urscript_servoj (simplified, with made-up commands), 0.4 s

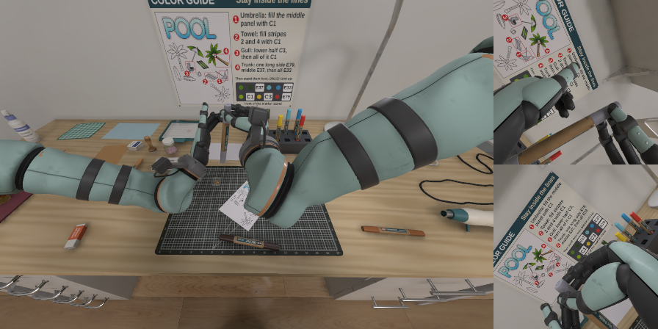R joints 147 44 -114 125 48 -95 -102, 590 34 276, 65 76 9, 76 -62 -19, 10, tips 13 26 105, 20 48 106, 6 49 105. L joints 119 60 -116 116 -27 -85 -87, 606 37 244, 19 -88 44, -96 -26 -11, 0, tips 54 -81 67, 19 -57 83, 4 -59 87. Torso joints 89. Base. Head 0 23. Camera 275 0 431, 72 0 -69, 0 -100 0
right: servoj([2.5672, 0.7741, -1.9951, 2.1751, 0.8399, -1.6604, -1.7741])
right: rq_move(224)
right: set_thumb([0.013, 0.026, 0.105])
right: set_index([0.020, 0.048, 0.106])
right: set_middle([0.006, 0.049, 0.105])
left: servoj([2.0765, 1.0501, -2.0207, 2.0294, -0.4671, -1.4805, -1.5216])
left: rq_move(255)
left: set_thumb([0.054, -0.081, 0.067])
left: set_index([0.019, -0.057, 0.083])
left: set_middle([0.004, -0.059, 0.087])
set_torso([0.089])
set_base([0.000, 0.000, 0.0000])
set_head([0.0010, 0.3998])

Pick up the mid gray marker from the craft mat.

right: servoj([2.6358, 0.8335, -2.0660, 2.1817, 0.6811, -1.4954, -1.9904])
right: rq_move(255)
right: set_thumb([0.015, 0.045, 0.099])
right: set_index([0.018, 0.039, 0.103])
right: set_middle([0.005, 0.041, 0.102])
left: servoj([2.0742, 1.0454, -2.0191, 2.0275, -0.4618, -1.4804, -1.5248])
left: set_index([0.019, -0.057, 0.082])
